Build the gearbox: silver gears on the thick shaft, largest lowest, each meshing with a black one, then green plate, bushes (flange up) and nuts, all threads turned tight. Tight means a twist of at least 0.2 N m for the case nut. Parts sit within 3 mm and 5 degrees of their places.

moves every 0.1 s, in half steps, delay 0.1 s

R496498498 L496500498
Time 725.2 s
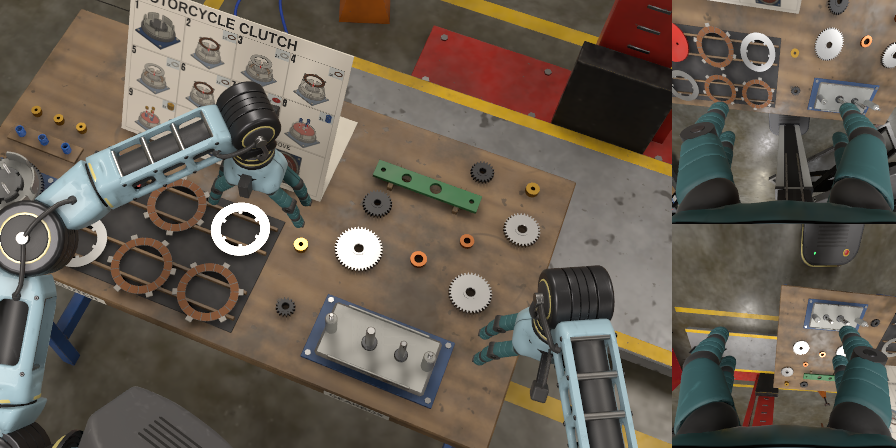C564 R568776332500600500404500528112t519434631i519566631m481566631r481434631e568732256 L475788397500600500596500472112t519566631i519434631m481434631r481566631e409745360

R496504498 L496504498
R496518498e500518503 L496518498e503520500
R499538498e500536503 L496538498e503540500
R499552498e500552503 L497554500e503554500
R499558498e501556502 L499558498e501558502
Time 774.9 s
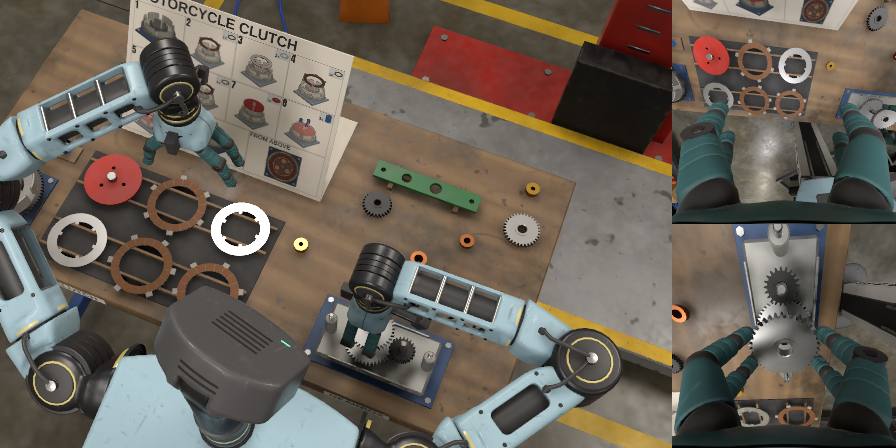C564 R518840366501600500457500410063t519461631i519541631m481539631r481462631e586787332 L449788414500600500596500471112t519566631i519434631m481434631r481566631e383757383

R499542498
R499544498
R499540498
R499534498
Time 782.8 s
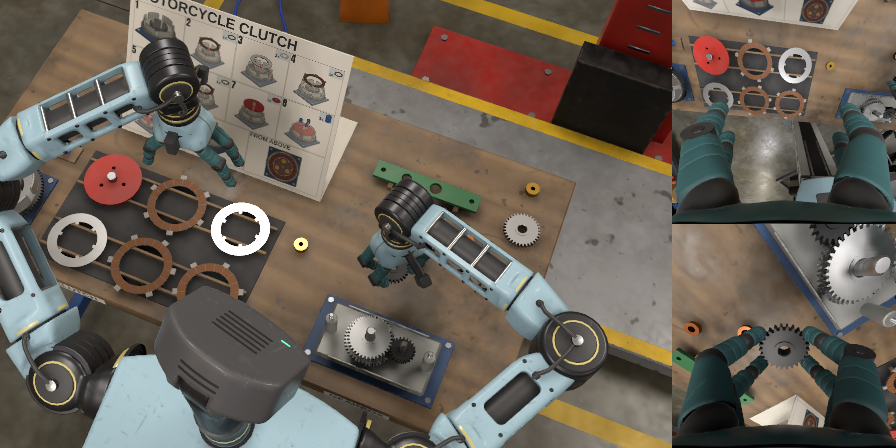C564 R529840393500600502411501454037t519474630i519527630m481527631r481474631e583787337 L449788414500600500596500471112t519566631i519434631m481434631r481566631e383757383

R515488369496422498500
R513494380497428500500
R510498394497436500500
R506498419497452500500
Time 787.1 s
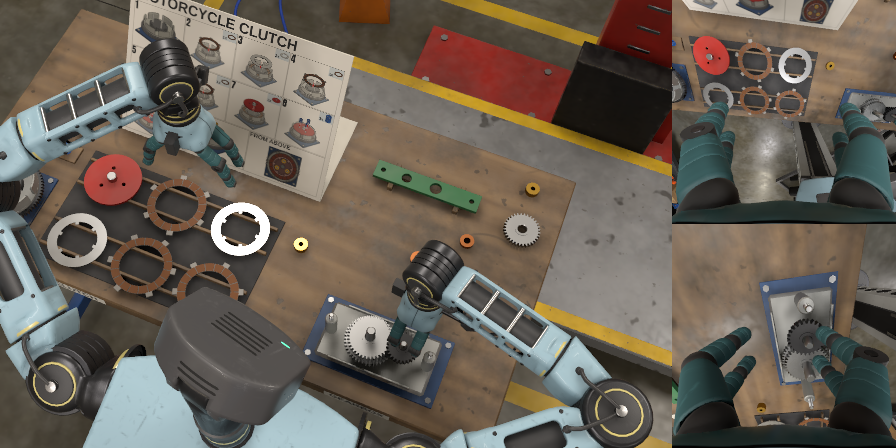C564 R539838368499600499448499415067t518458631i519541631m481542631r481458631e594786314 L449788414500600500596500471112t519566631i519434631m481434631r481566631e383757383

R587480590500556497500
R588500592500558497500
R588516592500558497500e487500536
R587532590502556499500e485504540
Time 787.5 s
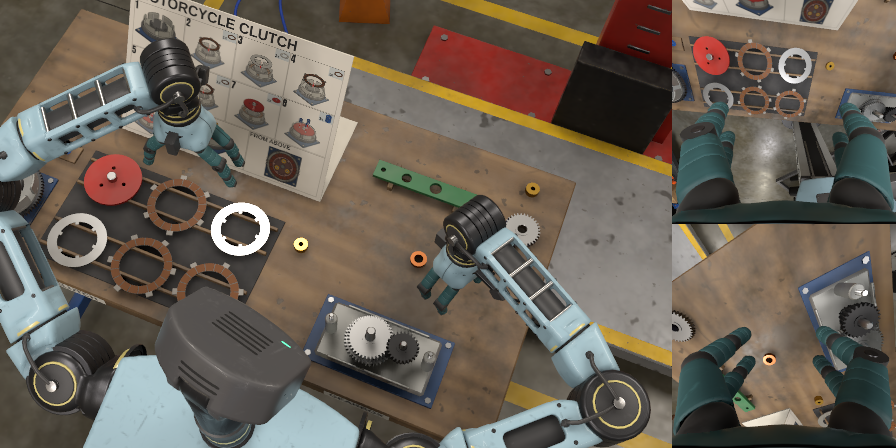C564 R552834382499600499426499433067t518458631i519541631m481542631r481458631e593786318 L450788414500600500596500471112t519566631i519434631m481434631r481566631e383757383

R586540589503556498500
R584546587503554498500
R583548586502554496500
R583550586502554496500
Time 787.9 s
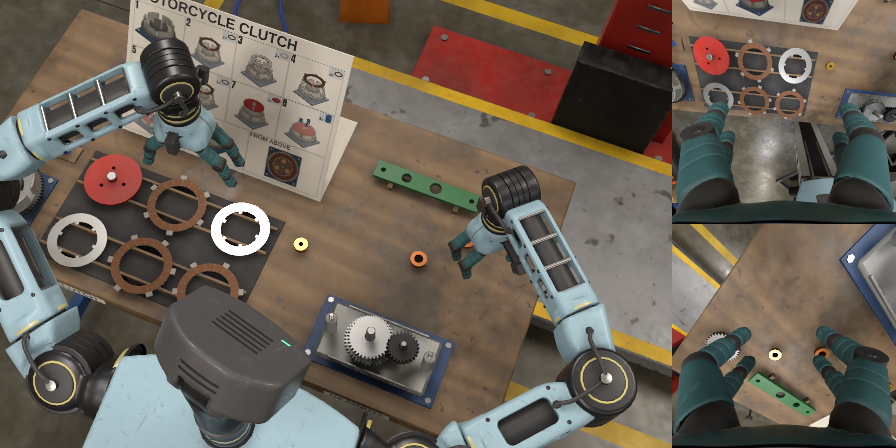C564 R569840399498600498406498465067t518458631i519541631m481542631r481458631e590787326 L450788414500600500596500471112t519566631i519434631m481434631r481566631e383757383

R582548584502554496500
R576544579504550495500
R566538568504544495500
R549530551504532495500
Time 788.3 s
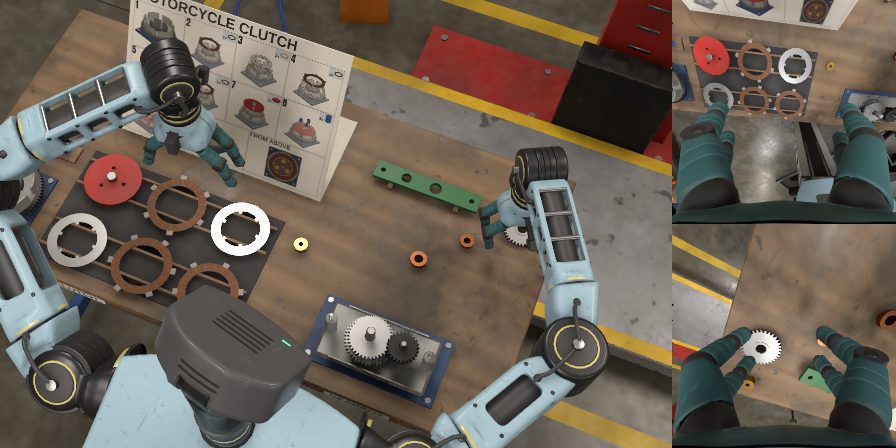C564 R583848414498600498400498496067t518458631i519541631m481542631r481458631e582790338 L450788414500600500596500471112t519566631i519434631m481434631r481566631e383757383

R533520533502522496500
R516510516
R506504505
hold
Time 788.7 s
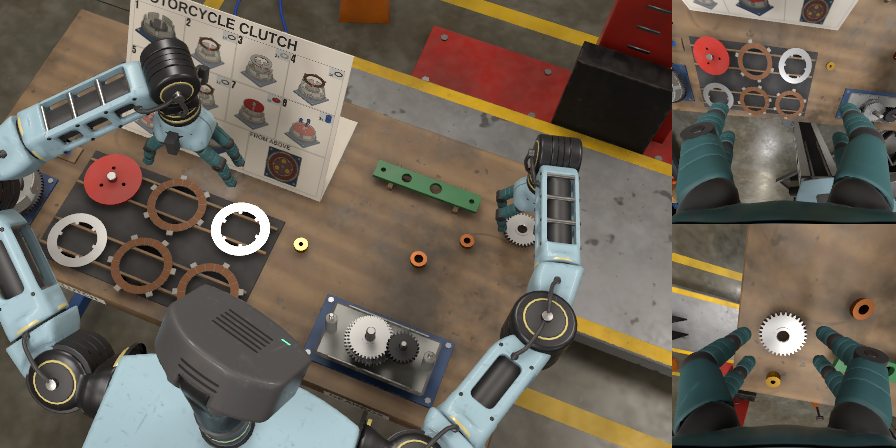C564 R590852421499600499401499511067t518458631i519541631m481542631r481458631e574792347 L449788414500600500596500471112t519566631i519434631m481434631r481566631e383757383

hold
hold
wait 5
R497498495
hold
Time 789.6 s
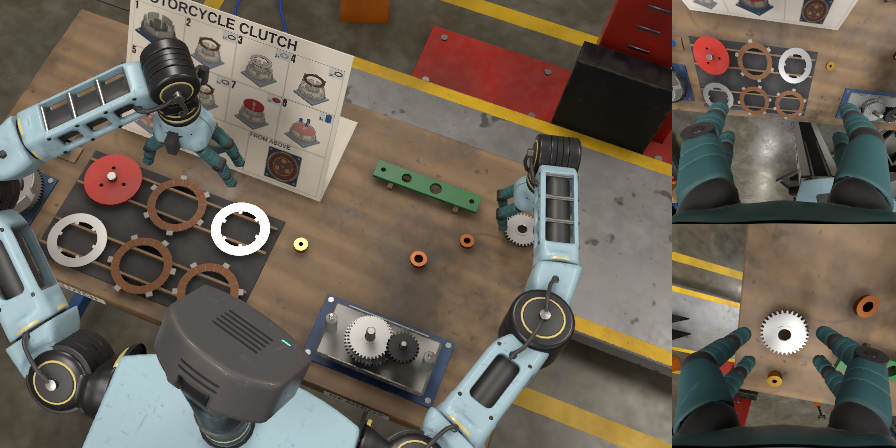C564 R591853421500600500401500512067t518458631i519541631m481542631r481458631e574792347 L449788414500600500596500471112t519566631i519434631m481434631r481566631e383757383

hold
hold
R498518497
R497536495502502499500
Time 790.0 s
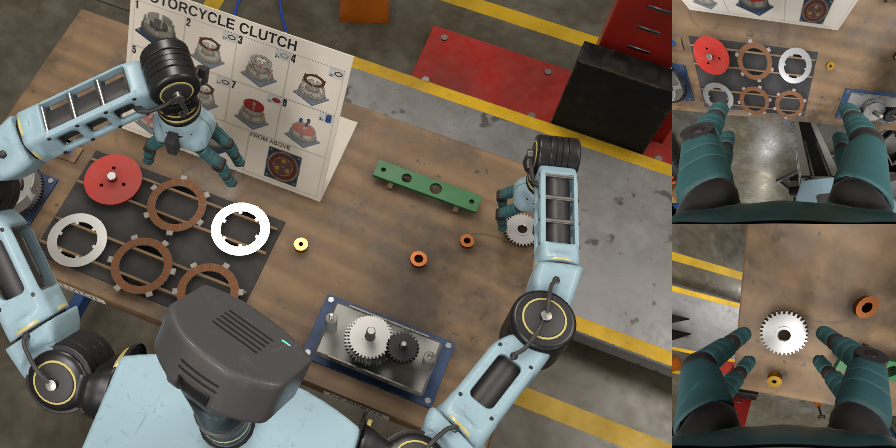C564 R591852421500600500401500512067t518458631i519541631m481542631r481458631e574792346 L449788414500600500596500471112t519566631i519434631m481434631r481566631e383757383

R497550495
R499548496t500506500i500494500m500495500r500505500
R499532496
Rm500495500r500505500
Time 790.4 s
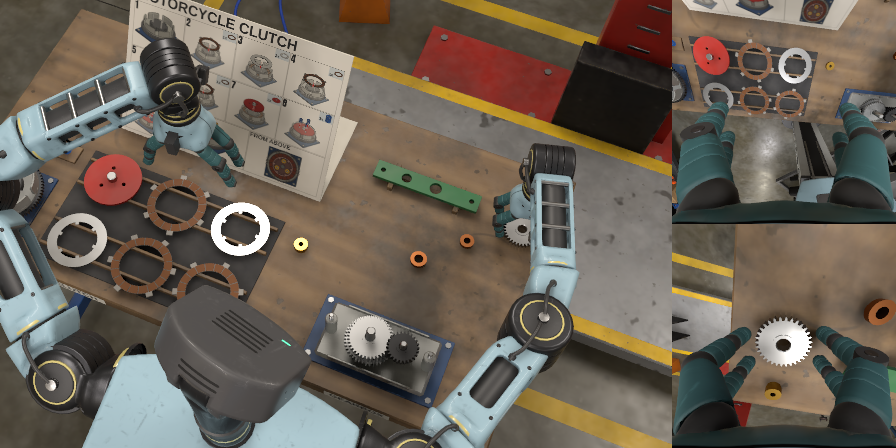C564 R590858421500600500401500513067t518458631i519541631m481542631r481458631e574795346 L449788414500600500596500471112t519566631i519434631m481434631r481566631e383757383

Rt500505500i500495500m500495500r500505500
Rt500500501i500495500m500495500r500505500
Ri500500501m500495500r500505500
Rt500505500i500493500m500493500r500507500
Rt500515497i500480496m500480496r500520496
Rt500523495i500467491m500468491r500533491
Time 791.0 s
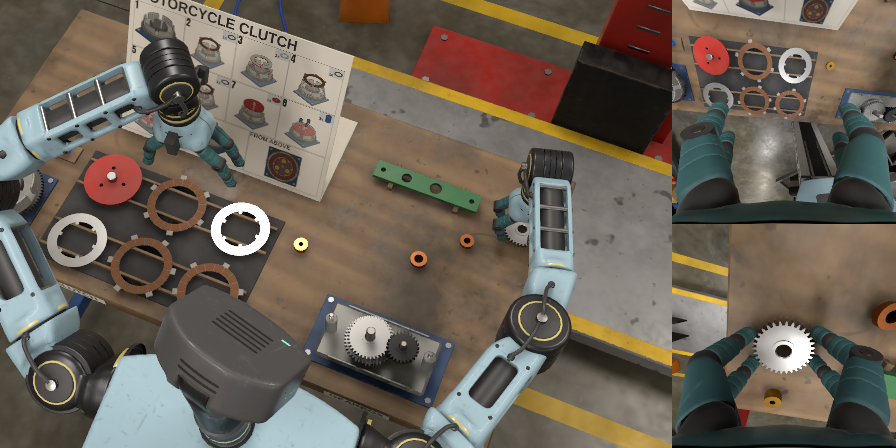C564 R590862421500600500401500513056t518464631i519536631m481536631r481464631e573796346 L449788414500600500596500471112t519566631i519434631m481434631r481566631e383757383

Rt500522494i500466489m500465489r500535489
R498496497t500520495
R495476493500498500500m500464489r500535489
R487454489500494500500m500466490
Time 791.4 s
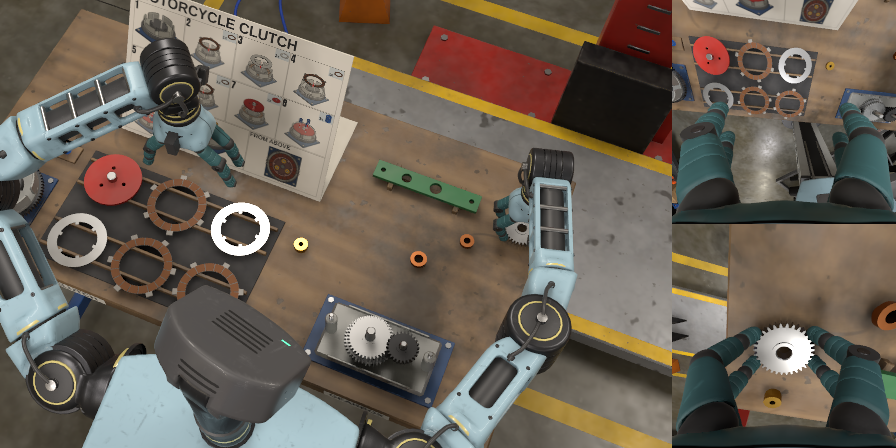C564 R590862421500600500401500513046t519469630i519532631m481535631r481465631e573796346 L449788414500600500596500471112t519566631i519434631m481434631r481566631e383757383

R465438471500482500500m500466489
R437434449500468500500
R413442430500456500500
R400450419501448502500
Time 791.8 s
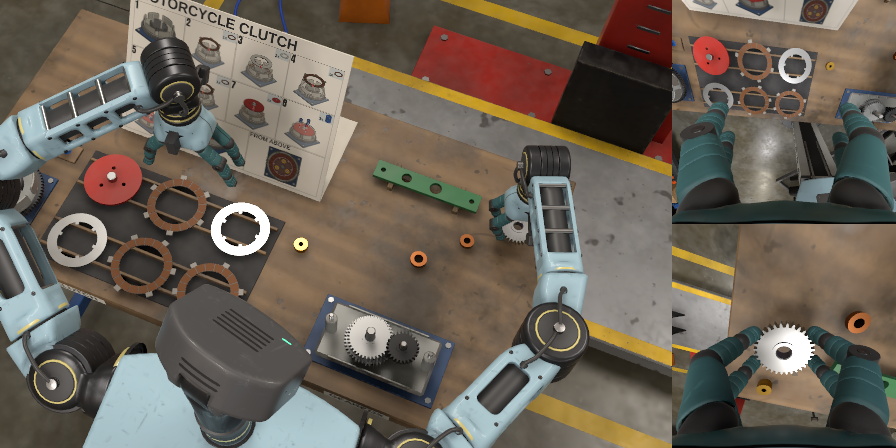C564 R586854418501600500400501504047t519469630i519532631m481535631r481465631e580792341 L450788414500600500596500471112t519566631i519434631m481434631r481566631e383757383

R395458415500446503500
R395460415497444502500
R394460416497444502500e522480465
R394460416497444502500
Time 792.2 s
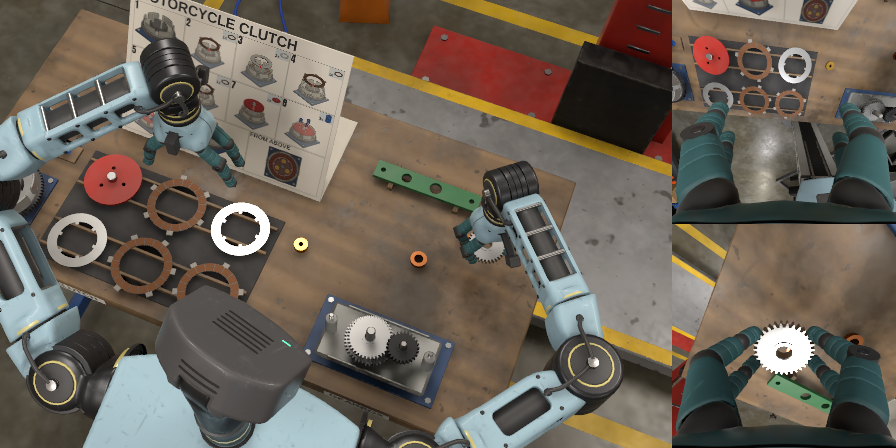C564 R569846404501600501403501474047t519469630i519532631m481535631r481465631e588789329 L450788414500600500596500471112t519566631i519434631m481434631r481566631e383757383

R394462416498446501500
R395466415498444501500
R392474415498444501500
R392480415497444502500
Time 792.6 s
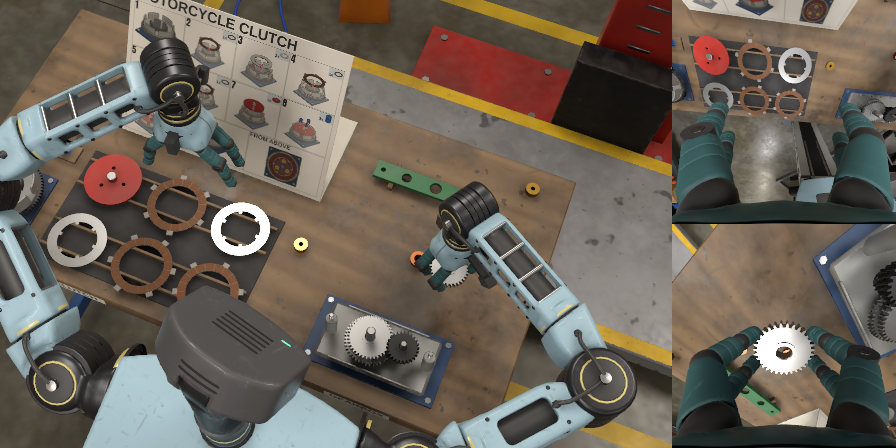C564 R551840390501600502417502444047t519469630i519532631m481535631r481465631e590786324 L449788414500600500596500471112t519566631i519434631m481434631r481566631e383757383

R391486413497444502500
R392492415498444501500
R400496422498446501500
R411498431498452501500
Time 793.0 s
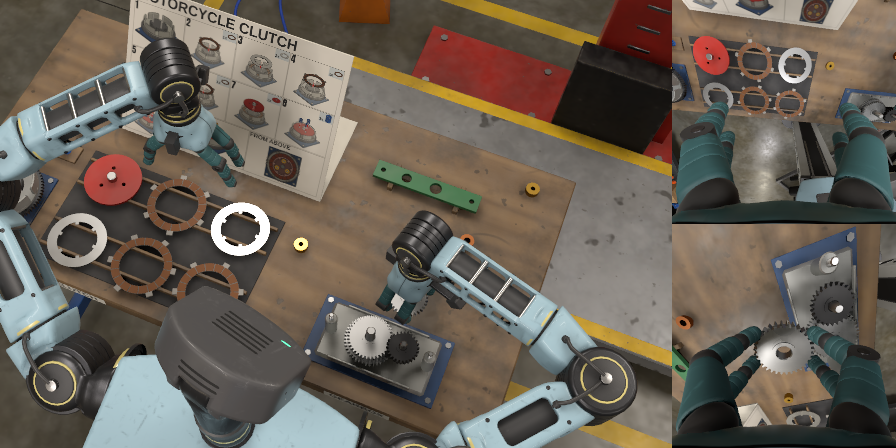C564 R533837376500600501439501421047t519469630i519532631m481535631r481465631e590786325 L449788414500600500596500471112t519566631i519434631m481434631r481566631e383757383

R434500446498464501500
R453500462498476501500
R475500479
R487498489498494501500
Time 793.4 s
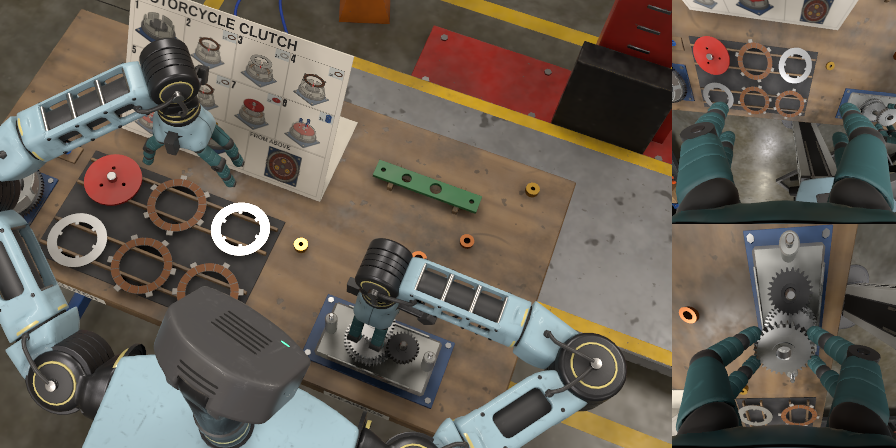C564 R520837367501600501459501409047t519469630i519532631m481535631r481465631e587786330 L449788414500600500596500471112t519566631i519434631m481434631r481566631e383757383

hold
hold
hold
hold
hold
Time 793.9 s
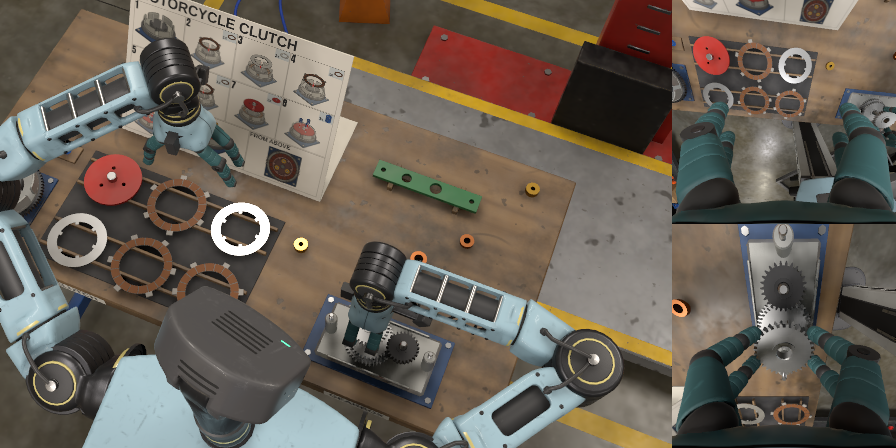C564 R519837366500600500462500408047t519469630i519532631m481535631r481465631e587786331 L449788414500600500596500471112t519566631i519434631m481434631r481566631e383757383

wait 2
R500498500t499517496i501469490m501466489r501535489
Ri501469490m501466489r501535489
Ri501469490m501466489r501535489
Ri501469489m501466489r501535488
Ri501469489m501466489r501535488
Ri501469489m501466489r501535488
Ri501469489m501466489r501534489
R500500497500502500500i502469489m502466489r502534489
R502504496500508500500i502469489m502466489r502534489
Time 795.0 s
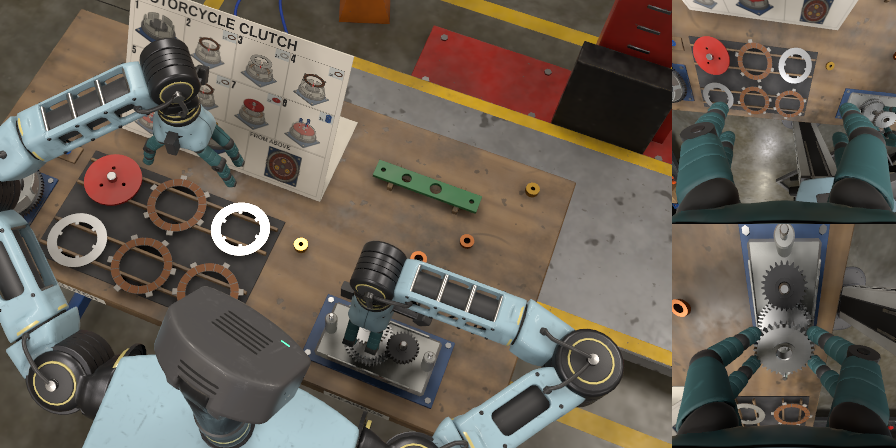C564 R519838366500600500462500408047t519469630i519532631m481535631r481465631e587786331 L449788414500600500596500471112t519566631i519434631m481434631r481566631e383757383

R504510495500512500500i502469490m502466489r502534489
R505514494500512500500i502469490m502466489r502534489
R503520493500508500500i502469490m502466489r502534489e504502495
R501526494i502469490m502466489r502534489
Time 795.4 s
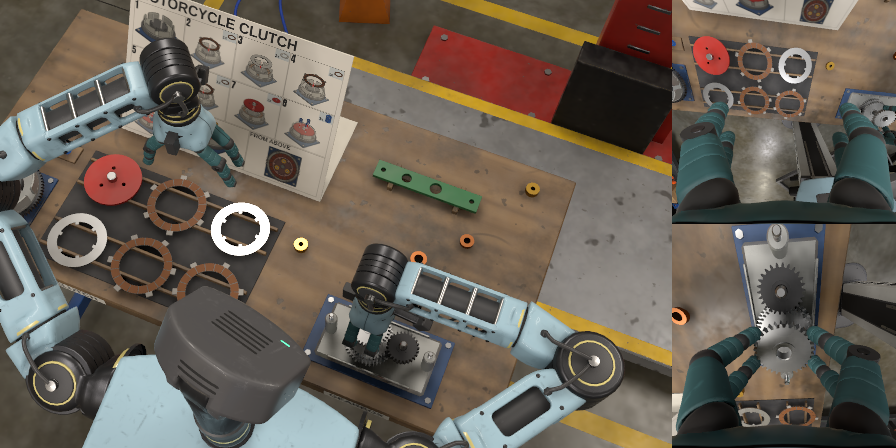C564 R519840365500600500456500410047t519469630i519532631m481535631r481465631e587787331 L449788414500600500596500471112t519566631i519434631m481434631r481566631e383757383

R500530497i502469489m502466489r502534489
R500530497i502469489m502465488r502534489
R499528498i502469490m502465489r502534490
R498526497i502469490m502466489r502534489
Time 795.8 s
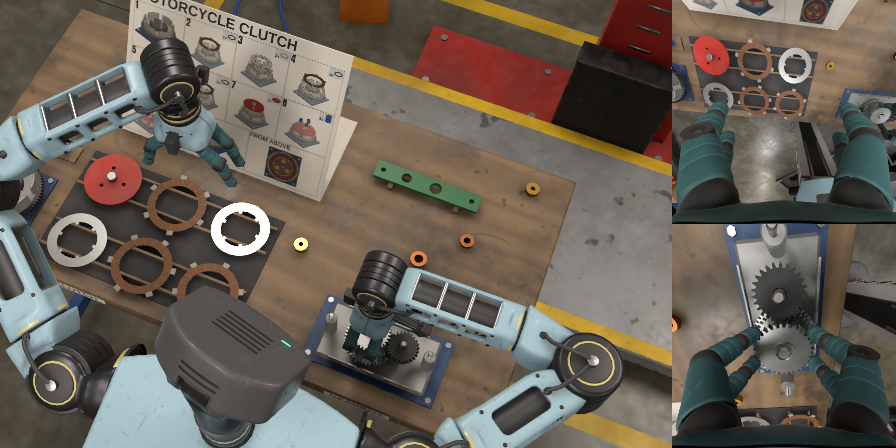C564 R520845365500600500455500410047t519469630i519531631m481535631r481465631e587788330 L450788414500600500596500471112t519566631i519434631m481434631r481566631e383757383

R499520498i502469489m502466489r502534489
Ri502469490m502466489r502534489
R499504498t500509499i501484497m501482497r501518497
R499502498500502500500t500499500i500500501m500499500r500499500
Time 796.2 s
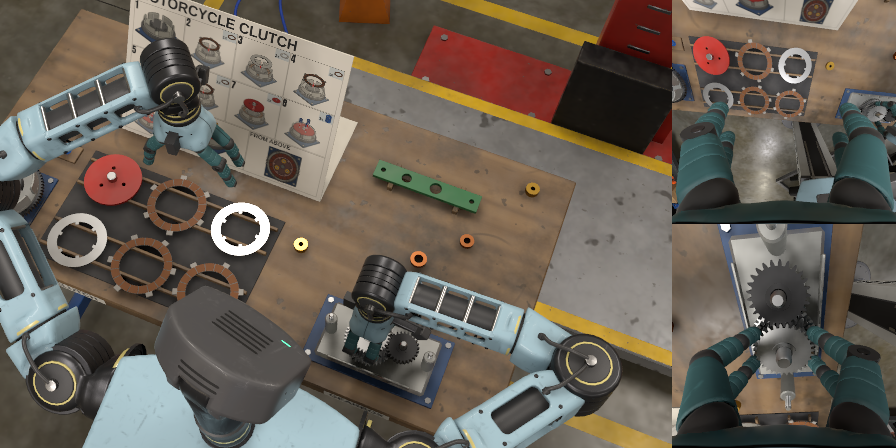C564 R520848365500600500456500410047t519469630i519532631m481535631r481465631e587790330 L449788414500600500596500471112t519566631i519434631m481434631r481566631e383757383

Rt500498500i500502500m500502500r500498500
Rt500496500i500504500m500504500r500496500
Rt500492500i500509500m500508500r500493500
Rt500491500i500509500m500508500r500493500
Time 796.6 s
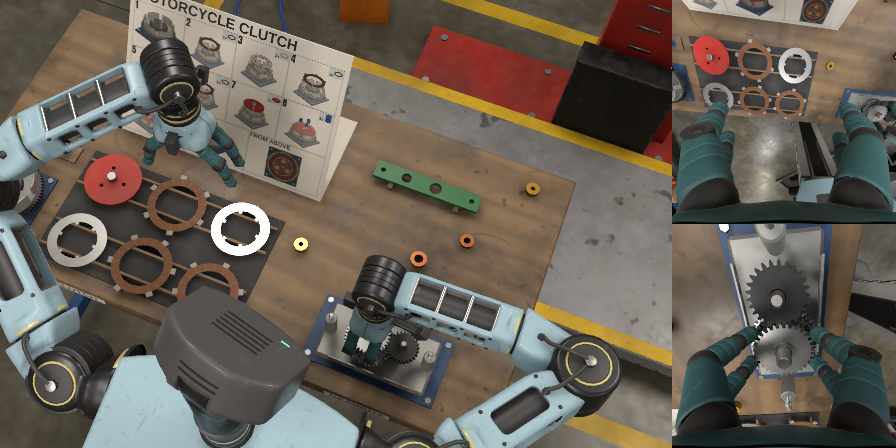C564 R520848365500600500455500411053t519465630i519535631m481538631r481462631e587790330 L449788414500600500596500471112t519566631i519434631m481434631r481566631e383757383

Rm500504500r500497500
Rt500498501i500503500m500499500
Rm500498500r500501500
Ri500499500r500501500
R500494497r500501500
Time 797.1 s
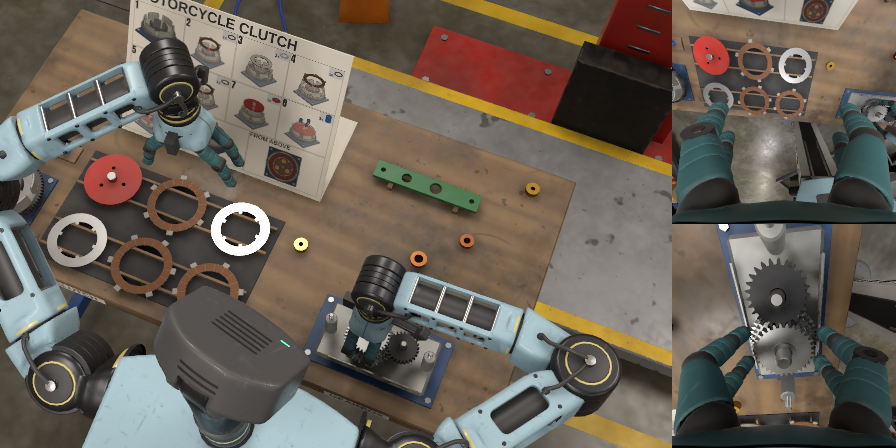C564 R519848365500600500455500411068t519458631i519542631m481543631r481457631e587790330 L449788414500600500596500471112t519566631i519434631m481434631r481566631e383757383

R500474497
R501452502t499505500i500494500m500494500r500506500
R513442528500498500500t499501500i500497500m500497500r500503500
R527450559t500509499i500486499m500486499r500515499
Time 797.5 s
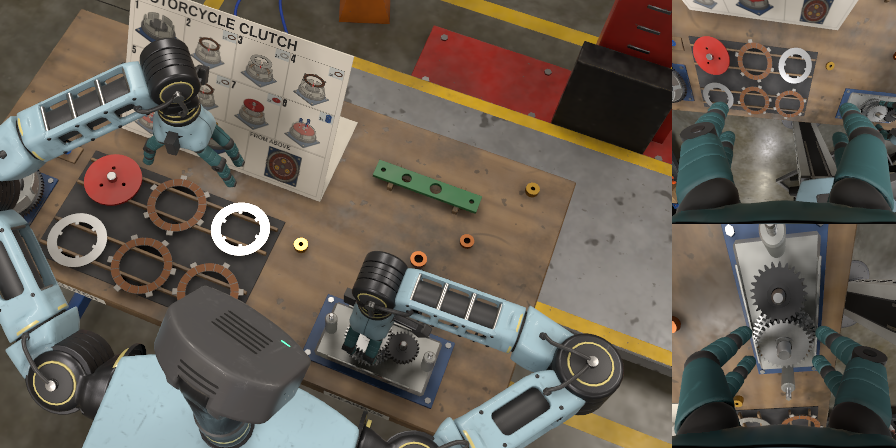C564 R520844366500600500455500411063t519460632i519540631m481540631r481460631e587789330 L449788414500600500596500471112t519566631i519434631m481434631r481566631e383757383

R541474591500496500500t500505500i500495500m500495500r500505500
R550496612i500495500m500495500r500505500
R556512620502494499500t500503500i500496500m500496500r500504500
R558516623t500511498i500483497m500483497r500517497e477500536
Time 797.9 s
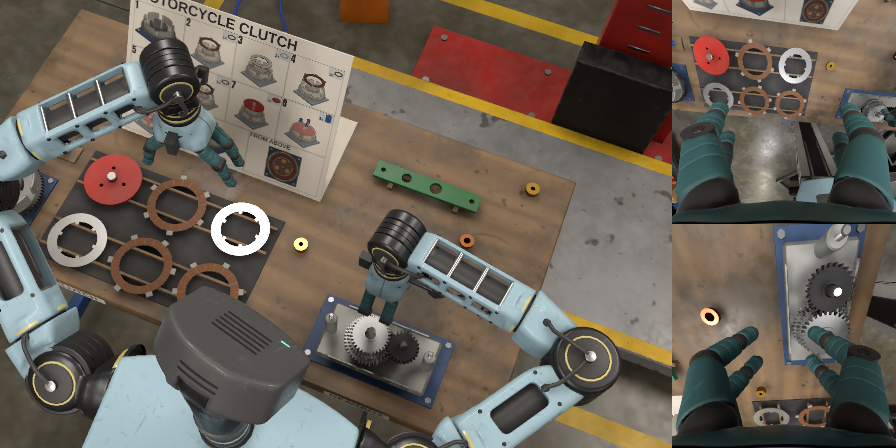C564 R525839378500600499456499410051t519466631i519533631m481533631r481467631e586787332 L449788414500600500596500471112t519566631i519434631m481434631r481566631e383757383

R559518625503496498500t500503500i500499500m500499500r500501500
R558518626504496499500
R558518626504496499500
R558518626504494499500t500498500
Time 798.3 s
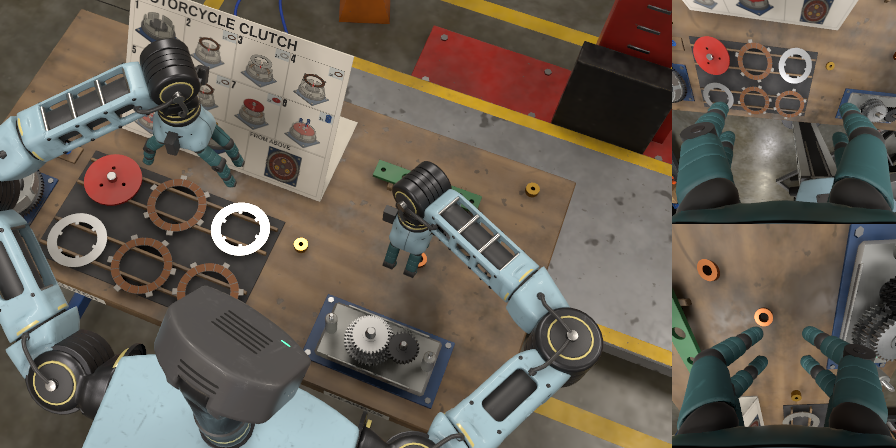C564 R537843403499600499459499409042t519470631i519528631m481529631r481472631e581787339 L449788414500600500596500471112t519566631i519434631m481434631r481566631e383757383

R558518623
R555518618503496498500
R546516600503496498500
R535512576
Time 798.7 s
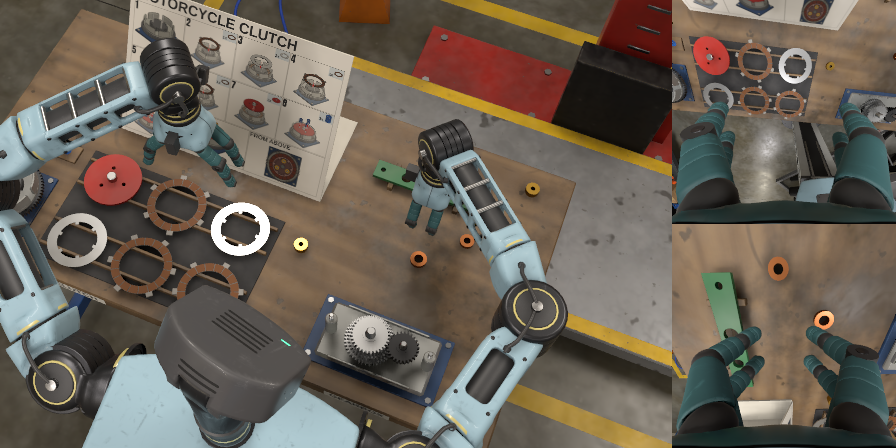C564 R547846424499600498462498408046t519469631i519531631m481531631r481469631e571789349 L449788414500600500596500471112t519566631i519434631m481434631r481566631e383757383

R521506544
R511502519
hold
hold
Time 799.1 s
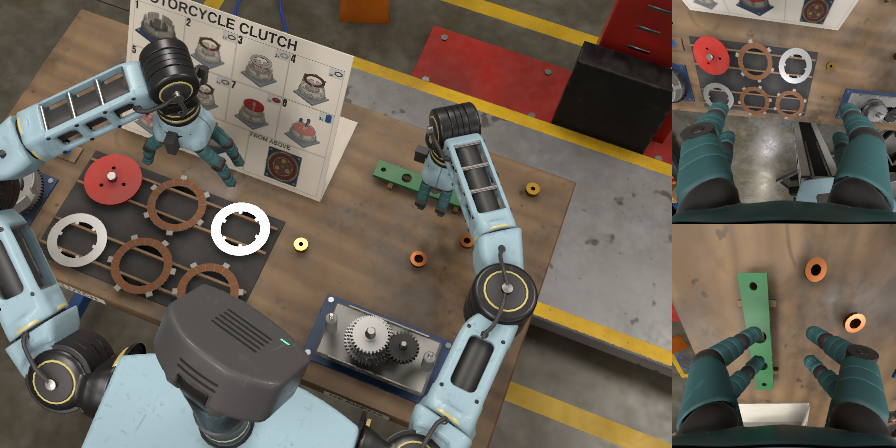C564 R550847432499600499463499407046t519469631i519531631m481531631r481469631e562789356 L449788414500600500596500471112t519566631i519434631m481434631r481566631e383757383

hold
hold
B503502500
B512508500
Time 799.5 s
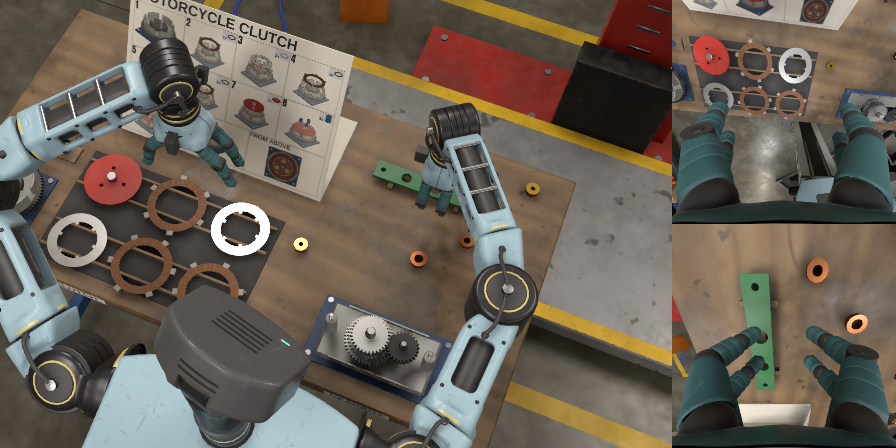C564 R550847432500600500463500407046t519469631i519531631m481531631r481469631e562789356 L449788414500600500596500471112t519566631i519434631m481434631r481566631e383757383

B522514500
B526516500
B521512500
hold
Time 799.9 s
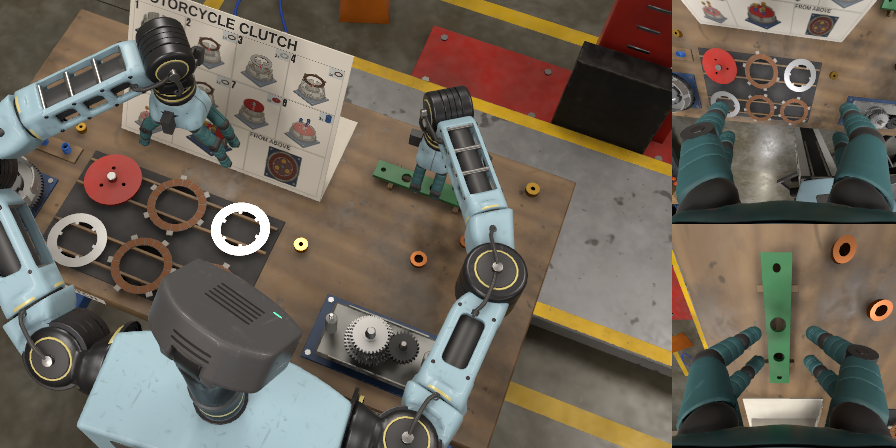C564 R548847440500600500463500407046t519469631i519531631m481531631r481469631e559790364 L447788423500600500596500471112t519566631i519434631m481434631r481566631e381757392

hold
hold
hold
hold
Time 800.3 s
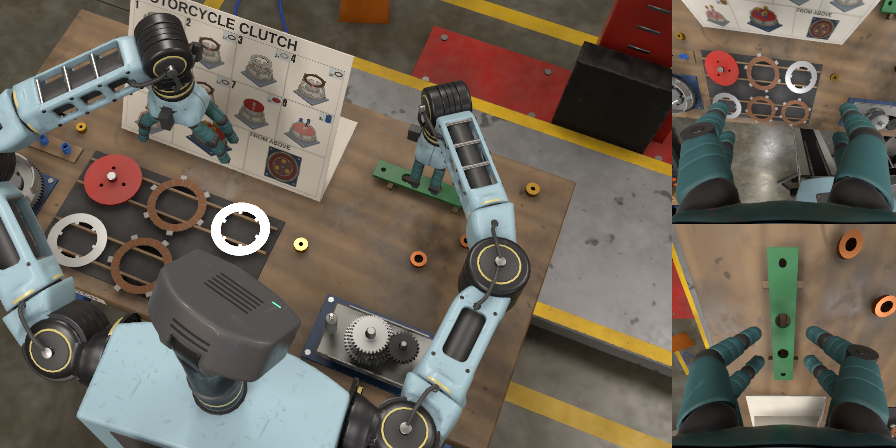C564 R548846442500600501462501407046t519469631i519531631m481531631r481469631e560789366 L447787424500600501596500471112t519566631i519434631m481434631r481566631e380757394

hold
hold
hold
hold
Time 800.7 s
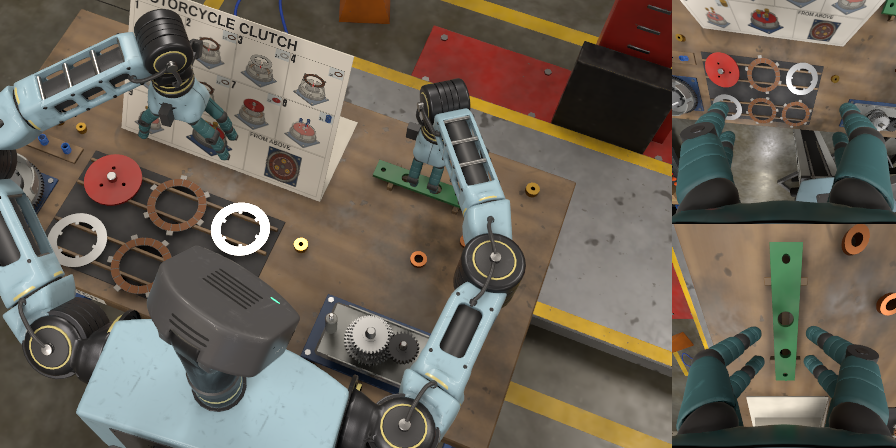C564 R547847444500600500463500407046t519469631i519531631m481531631r481469631e559789367 L446789426500600500596500471112t519566631i519434631m481434631r481566631e380757394

hold
hold
hold
R499508498
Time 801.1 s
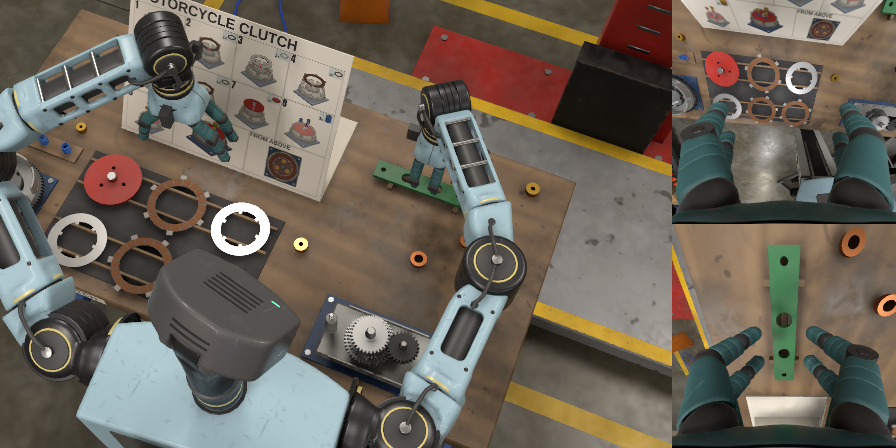C564 R548847443500600500463500407046t519469631i519531631m481531631r481469631e559789367 L446788425500600500596500471112t519566631i519434631m481434631r481566631e380757394

R500514497
R500518497
R500514497
hold
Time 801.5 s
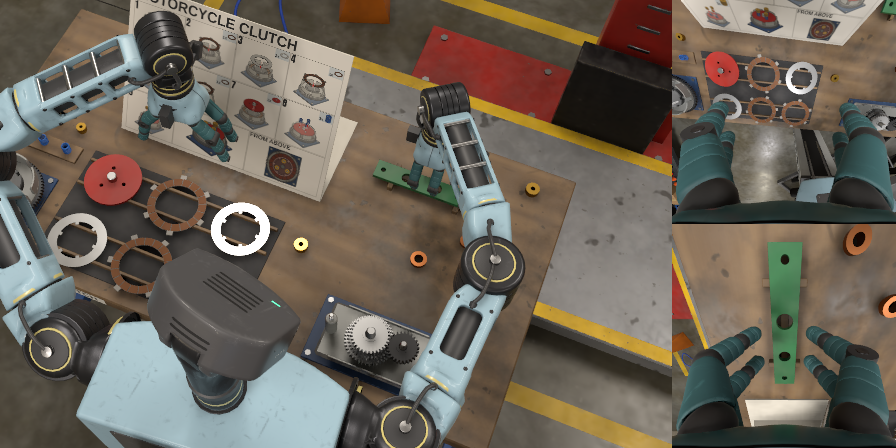C564 R548849443500600500463500407046t519469631i519531631m481531631r481469631e558790367 L446788425500600500596500471112t519566631i519434631m481434631r481566631e380757394

hold
R499500496
R499500496
hold
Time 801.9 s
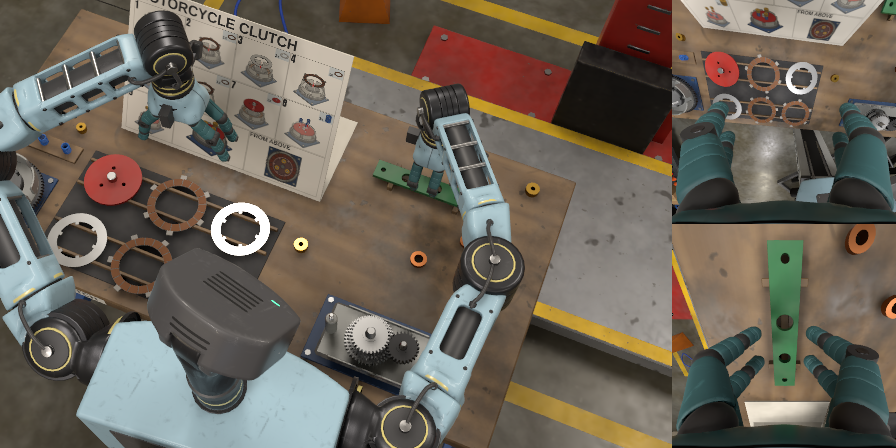C564 R548850443500600500463500407046t519469631i519531631m481531631r481469631e558791367 L446788425500600500596500471112t519566631i519434631m481434631r481566631e380757394

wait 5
R502498496
hold
hold
hold
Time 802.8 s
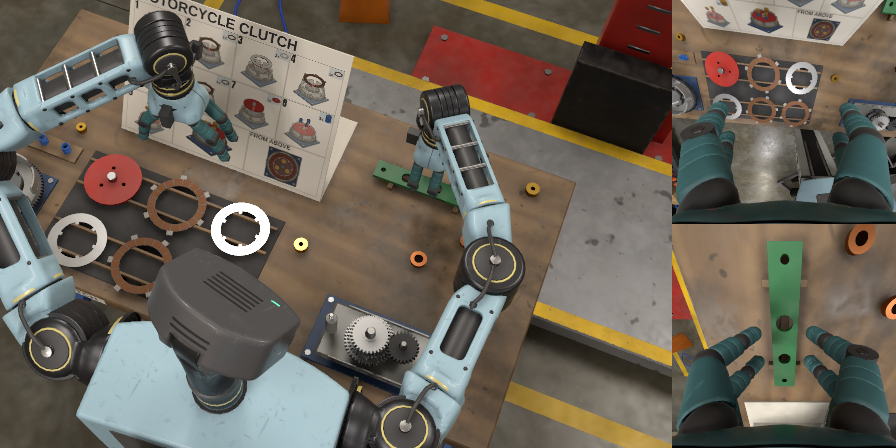C564 R548850443500600500463500407046t519469631i519531631m481531631r481469631e559791367 L446788425500600500596500471112t519566631i519434631m481434631r481566631e380757394

R498512497
R498526497500502500500
R498536497
R498536497
R499536496
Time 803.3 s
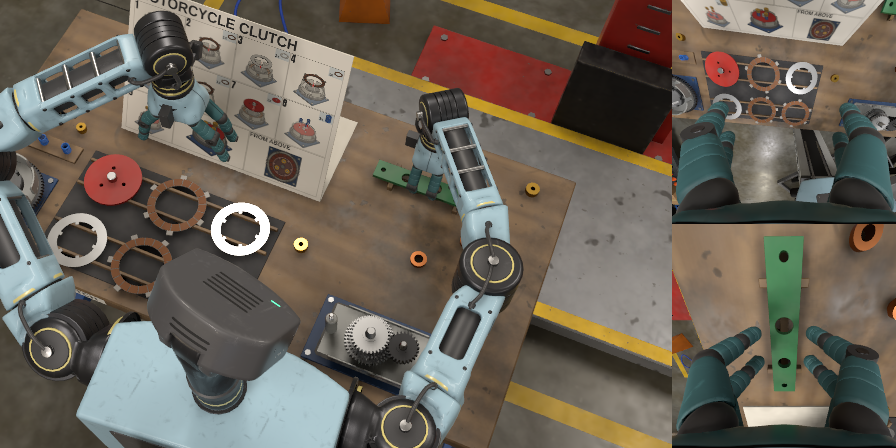C564 R547854443500600500462500408046t519469631i519531631m481531631r481469631e558792367 L446788425500600500596500471112t519566631i519434631m481434631r481566631e380757394

R499532496t500505500i500495500m500495500r500505500
R500520497
Rt500505500i500495500m500495500
Rt500505500i500495500m500495500r500505500
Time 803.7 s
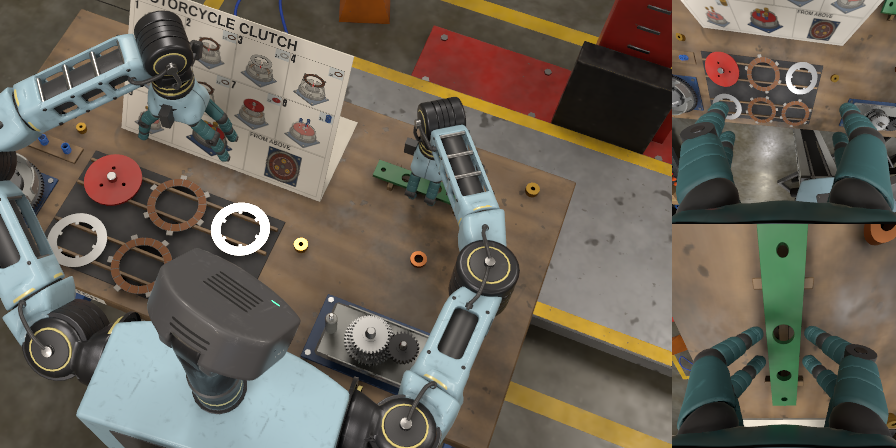C564 R547859443500600500462500408042t519471631i519529631m481529631r481471631e557795367 L446788425500600500596500471112t519566631i519434631m481434631r481566631e380757394

R499500496t500505500i500495500m500495500r500505500
Rt500505500i500495500m500495500r500505500
Rt500501500i500498500m500498500r500501500
Rt500507498i500489497m500490497r500510497
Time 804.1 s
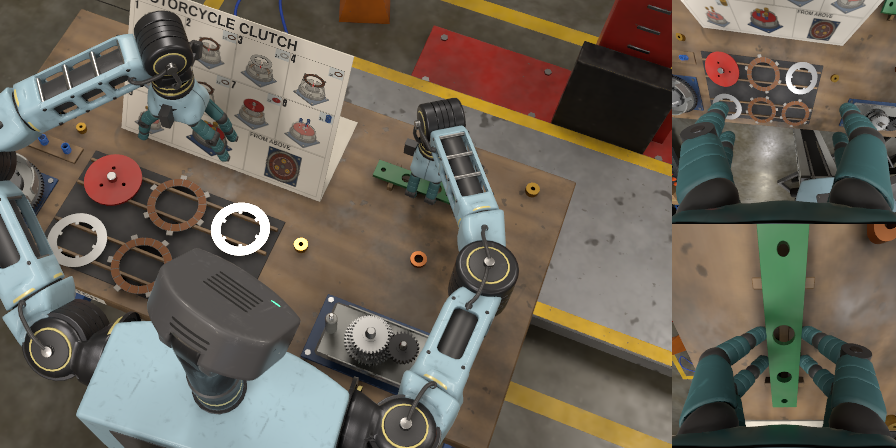C564 R547860443500600500462500408033t519476632i519525631m481525631r481475631e557795367 L446788425500600500596500471112t519566631i519434631m481434631r481566631e380757394

Rt500513495i500480493m500480493r500519493
Rt500517493i500475490m500475490r500525490
R499496496t500516494r500524491
R499476491500494500500
R497456485500484500500t500515495
R492452469500460500500
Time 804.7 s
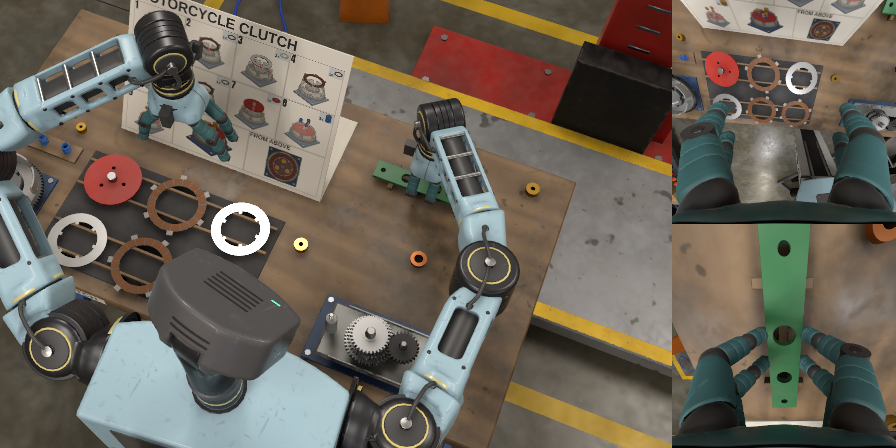C564 R547859443500600500462500407030t519477630i519524631m481523631r481477630e558795367 L446788426500600500596500471112t519566631i519434631m481434631r481566631e380757394

R488458452500438500500
R484470440500420500500
R484476433500412500500
R483478431499408498500
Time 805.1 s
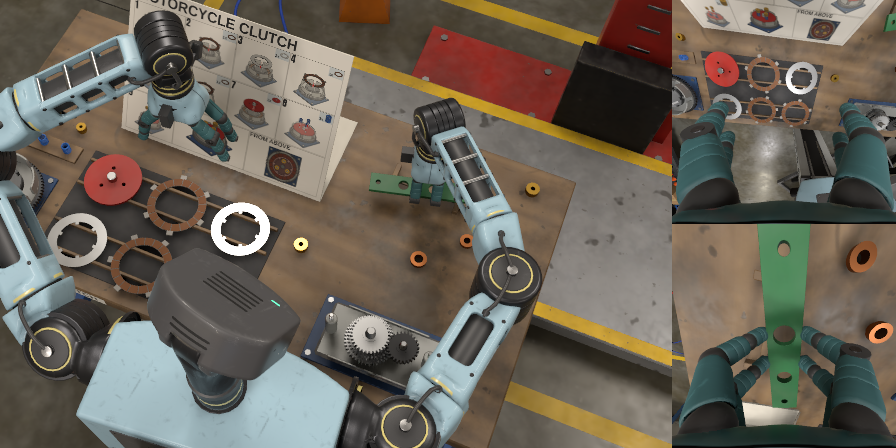C564 R545852436500600500492500400030t519477630i519524631m481523631r481477630e566792362 L446788425500600500596500471112t519566631i519434631m481434631r481566631e380757394

R483480431497408500500
R481480432497408500500
R481480432498408501500
R481480432498408501500
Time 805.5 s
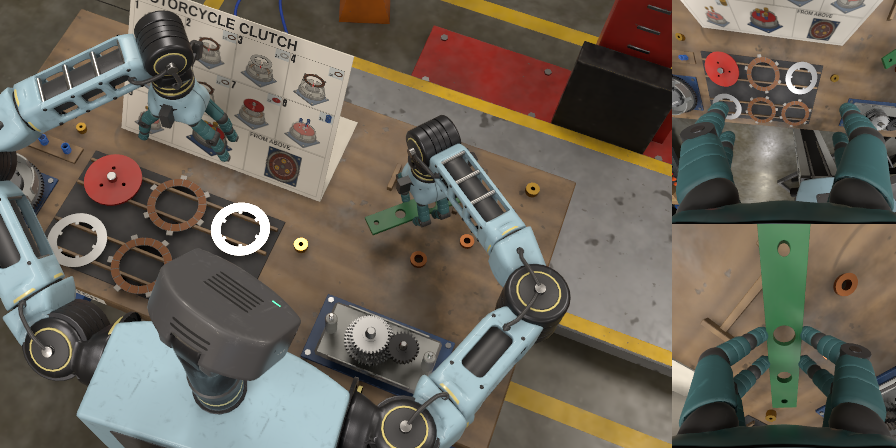C564 R542849425501600501545500410030t519477630i519524631m481523631r481477630e574790355 L447788425500600500596500471112t519566631i519434631m481434631r481566631e380757394

R481480432498408501500
R481478432497408500500
R481478432497408500500
R481478432498408501500
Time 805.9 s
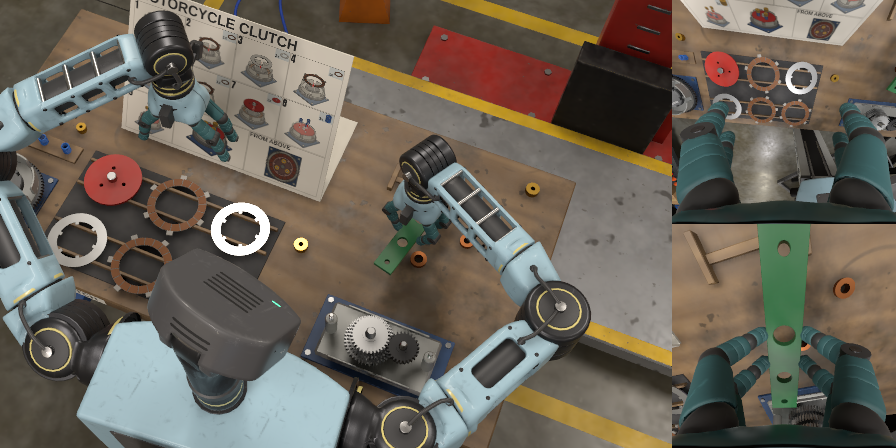C564 R540846415501600501581500441030t519477630i519524631m481523631r481477630e580789349 L447788425500600500596500471112t519566631i519434631m481434631r481566631e380757394

R481480432498408501500
R481480432498408501500
R481480432497408500500e517490473
R482480434497408500500e516490474
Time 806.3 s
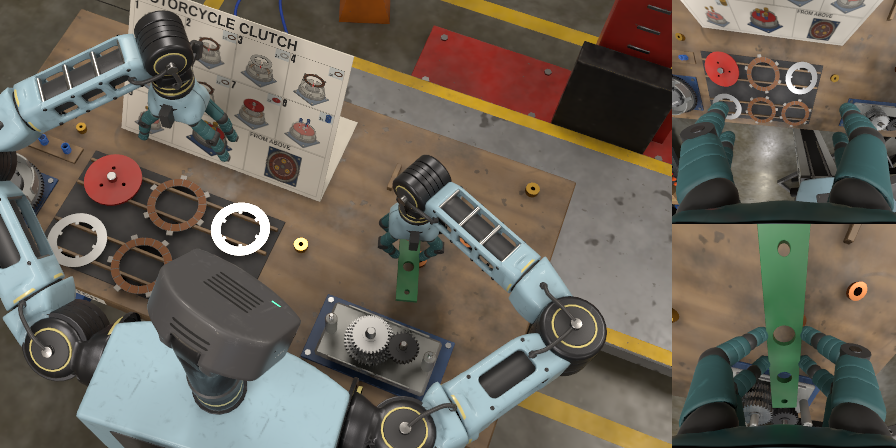C564 R536842403500600501600500498030t519477630i519524631m481523631r481477630e584788342 L447788425500600500596500471112t519566631i519434631m481434631r481566631e380757394

R482480434497408500500e513488473
R481480432498408501500e515490470
R481480432498408501500
R482480434498410501500
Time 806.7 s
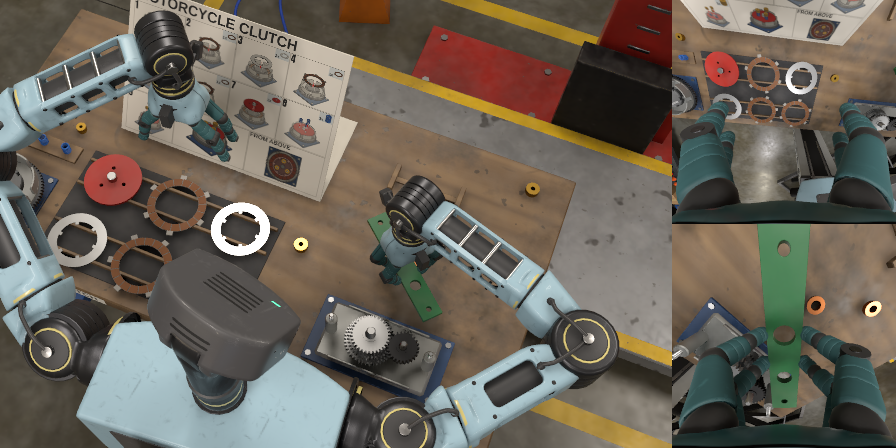C564 R533839392500600501587499550030t519477630i519524631m481523631r481477630e587786337 L447788425500600500596500471112t519566631i519434631m481434631r481566631e380757394

R482480437497414500500
R484484447497428500500
R488488459497444500500
R493492476498466501500
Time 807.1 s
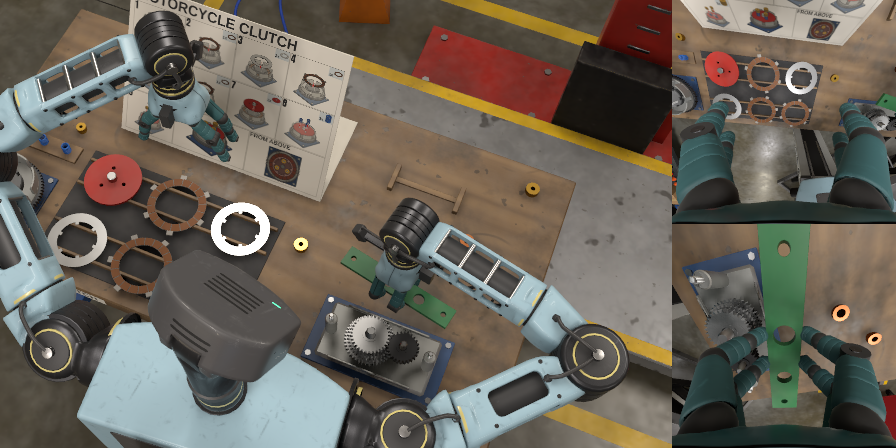C564 R530836381500600500552499586030t519477630i519524631m481523631r481477630e589785333 L447788425500600500596500471112t519566631i519434631m481434631r481566631e380757394

hold
R499498496500494500500
hold
hold
